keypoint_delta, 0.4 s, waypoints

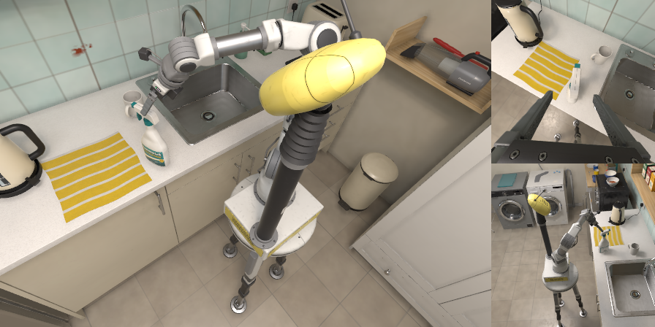R -216 584 644, -46 86 24, 46 0 89, 80. Camera 906, 8 80 60, 99 -10 0

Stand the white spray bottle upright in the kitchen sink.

R493511503509499518494499486
